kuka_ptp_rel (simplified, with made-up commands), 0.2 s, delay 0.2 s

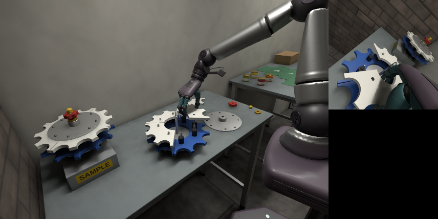R joints 57 30 58 105 14 50 -87, 475 31 988, 0 0 -100, 28 96 0, 57, tips 15 11 124, 23 83 125, 6 82 125, -10 43 56, -22 42 51. Torso joints 645. Base. Camera 128 619 1374, 57 -67 -48, -79 -61 -8

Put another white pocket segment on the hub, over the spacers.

PTP_REL {A1 -0.80, A2 1.57, A3 -0.92, A4 0.70, A5 -0.79, A6 -1.87, A7 -0.47}
GRIP(42.2)
